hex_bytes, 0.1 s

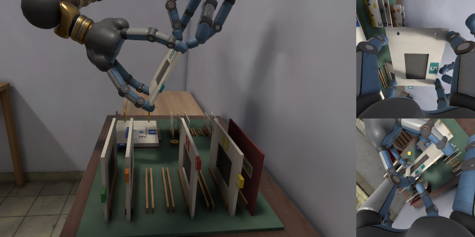R 17 23 592, -35 94 -5, 93 35 12, 8, tips 0 -14 178, 143 0 160, 0 14 179, -141 0 162. L -38 106 622, 89 45 11, 22 -62 75, 186, tips 0 107 179, 97 0 180, 3 -99 180, -99 2 180. Base. Camera 1217, 2 34 94, 100 -5 0

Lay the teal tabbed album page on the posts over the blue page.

6D58238377547FD801F5380080080080C8007EE8008008008008008008BB8157E78B48CF819205800800800800800800800800800800800800800800800
